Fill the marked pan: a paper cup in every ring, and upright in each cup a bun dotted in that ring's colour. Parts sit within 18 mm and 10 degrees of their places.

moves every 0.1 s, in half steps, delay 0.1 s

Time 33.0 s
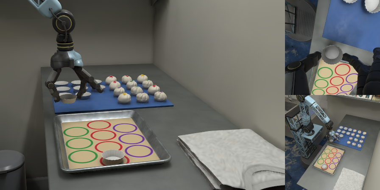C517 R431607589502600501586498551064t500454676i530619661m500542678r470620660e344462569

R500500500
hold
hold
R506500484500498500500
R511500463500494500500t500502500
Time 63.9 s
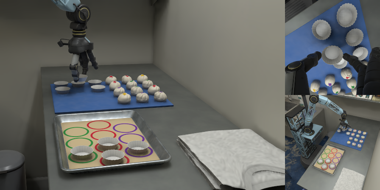C517 R430607664500600502525498597064t500454676i530618663m500542678r470619662e365469595

R506500462
R510500429500502500500
R514500402
R517500385500502500500
R518500382500502500500
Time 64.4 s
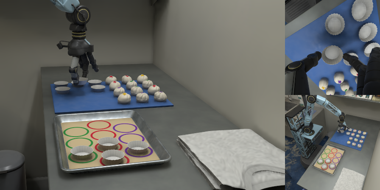C517 R434607642500600503526497597064t500455676i530618663m500542678r470619662e362466586

R515500381m500498500
R517500380497502499500
R517500380497504499500
R518500382
R517500380498504501500
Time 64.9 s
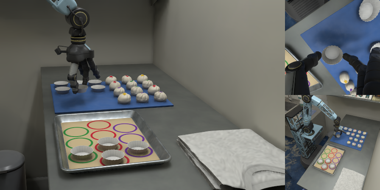C517 R438607613501600503528497596064t500455676i530618663m500542678r470619662e356464577

R517498380i500504497
R517500380
R517500380497504499500
R518500382
R517500380
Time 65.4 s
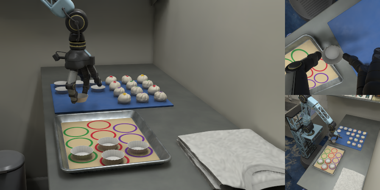C517 R442607586501600503530497595063t500455676i530621660m500542678r470619662e354463570

R517500380498502501500
R517500380498504501500
R518500382
R517500380
R517500380497502499500
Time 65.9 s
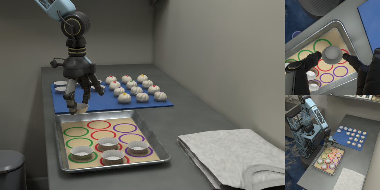C517 R447607553500600503532497595063t500455676i530622660m500541678r470619662e358464566

R516502383
R514512393
R513528409498502501500
R511542432m500498500e553516490
R508552456e552516492
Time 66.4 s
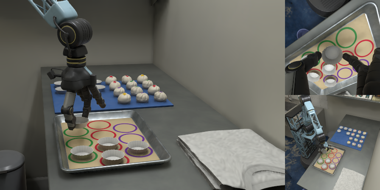C517 R450612531500600503533497594063t500455676i530622660m500541678r470619662e369467561

R504552480t500502500e543514497
R499546494499500498500
R500534500
R499522503
R500510500
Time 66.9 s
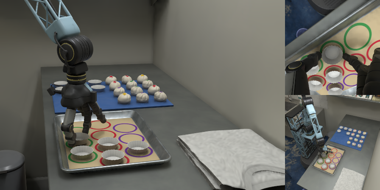C517 R451622528500600503533497594063t500455676i530622660m500541678r470619662e377470560

hold
hold
hold
R500498500m500500499r500504497
Rt500498500i500502498m500503500r500505496
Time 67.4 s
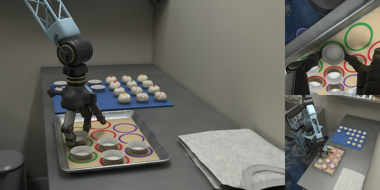C517 R451623528501600502533498594061t500456676i530622660m500540678r470620661e377470560

Rt500495500i500503497m500507500
Rt500494500m500507500r500503497
hold
R500496500t500499500m500501500
R500480500t500497500m500503500r500503497
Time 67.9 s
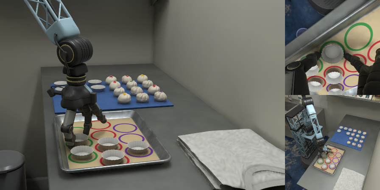C517 R451622528501600502533498594073t500451676i530624657m500547678r470622659e377470560

R500460504
R494434521r500504496
R487420542
R477434571
R470460595
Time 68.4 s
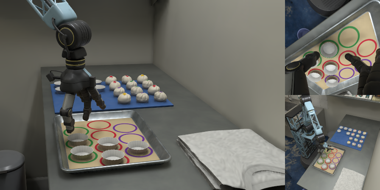C517 R448607536501600502533498594077t500449676i530624657m500549678r470622659e362465563

R469486609501498502500
R467496614
R467500614
R467500614501498502500
R466500612503496501500
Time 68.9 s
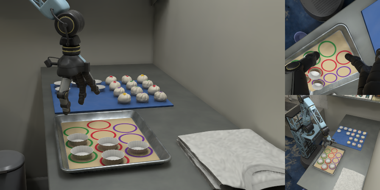C517 R440606564501600501532499595077t500449676i530624657m500550678r470622659e350462566

R466500612
R464500613503498501500
R467500614
R467500614503496501500
R466500612
